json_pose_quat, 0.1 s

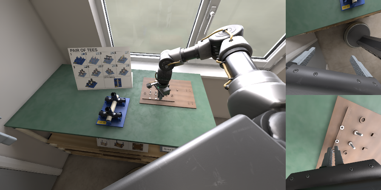R 503 -343 48, 0 0 -100, 100 1 0, 9. L 420 289 334, 0 0 -100, -87 -50 0, 110. Base. Camera 120 -34 656, 57 -27 -77, -43 -90 0
{"right": {"position": [0.503, -0.343, 0.048], "rotation": [0.001, -0.703, -0.711, -0.001], "gripper": 0.009}, "left": {"position": [0.420, 0.289, 0.334], "rotation": [0.000, 0.866, -0.500, 0.002], "gripper": 0.110}, "base": [0.000, 0.000, 0.000]}

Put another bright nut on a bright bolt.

{"right": {"position": [0.520, -0.298, 0.076], "rotation": [0.001, -0.706, -0.708, -0.001], "gripper": 0.006}, "left": {"position": [0.420, 0.290, 0.334]}}
